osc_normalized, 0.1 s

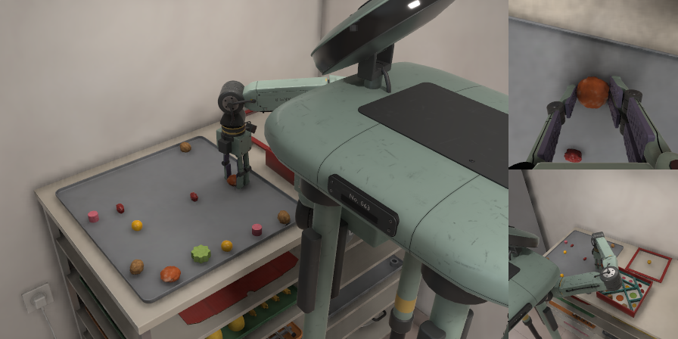R 660 -59 24, 0 0 -100, -97 -25 0, 42. Base. Camera -371 615 868, 68 -49 -55, -59 -81 -1

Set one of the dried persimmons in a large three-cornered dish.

[-0.002, -0.002, 0.021, 0.000, 0.000, 0.000, 0.33, 0.000, 0.000, 0.000]
